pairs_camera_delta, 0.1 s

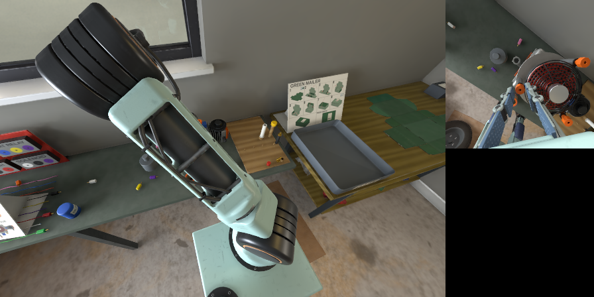R -264 -97 684, 0 60 80, 37 -74 56, 30. Base. Camera 1539, 0 -61 -79

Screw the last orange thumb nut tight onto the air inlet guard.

position x=+0 y=-1 z=+0 rotation rx=+0.2 ry=-9.6 rz=-12.4 grip=+8 | base forward=+0 left=+0 turn_left=+0.0
